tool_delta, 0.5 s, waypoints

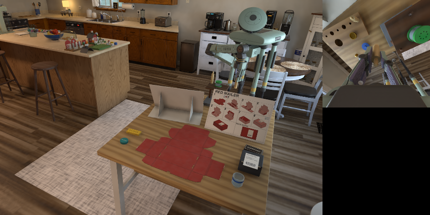R 636 651 1713, 0 100 -1, -55 1 84, 20. Base. Camera 927, 1 48 88, 100 -2 0

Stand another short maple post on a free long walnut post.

R490599482499499500492 B500500500
